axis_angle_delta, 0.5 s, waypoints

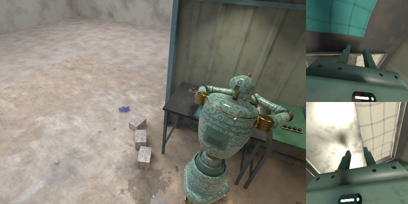R 583 -106 57, 33 5 -94, 92 20 33, 39. L 544 87 59, 34 6 -94, 92 19 35, 38. Base. Camera -1156 -164 1206, 65 47 -60, 61 -80 2

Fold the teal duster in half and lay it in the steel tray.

right position: -7.2 10.3 0.1; rotation: -0.15 0.98 -0.14 8.4; gripper: 4.6
left position: -7.2 10.0 0.0; rotation: -0.10 0.99 -0.09 9.5; gripper: 4.7
base: 0.0 0.0 0.0
